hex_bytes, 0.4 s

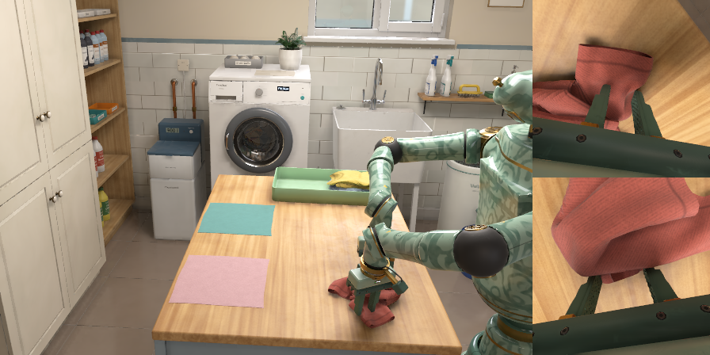R 319 763 1191, -1 98 -21, -100 1 7, 56. L 261 758 1055, -6 99 14, -92 0 -39, 30. Base. Camera 778, 0 36 93, 100 -1 0

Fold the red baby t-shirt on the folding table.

80680080180280481C9407FC7BE7F9800800800D11800800800
